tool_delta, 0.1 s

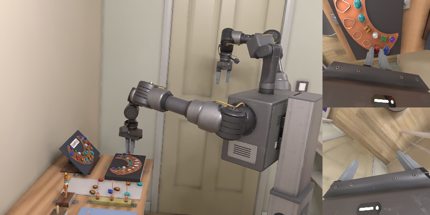R 388 286 1952, 0 100 0, -62 0 -78, 110. L -117 617 1579, 0 100 0, -90 0 44, 14. Base. Camera 670, 2 23 97, 100 -7 0

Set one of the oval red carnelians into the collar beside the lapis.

R500500500 L499500506500500500486 B500500500
